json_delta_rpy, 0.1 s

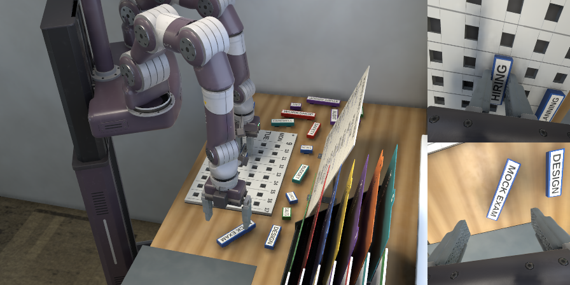R 217 -423 78, 0 0 -100, 87 -49 -1, 94. L 325 -64 16, 0 1 -100, -91 42 0, 24. Base. Camera 115 -1491 1106, 6 81 -59, 99 -14 -8

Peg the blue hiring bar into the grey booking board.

{"left": {"rotation": {"roll": 0.1, "pitch": 0.1, "yaw": -0.1}, "grip": 0.37}}
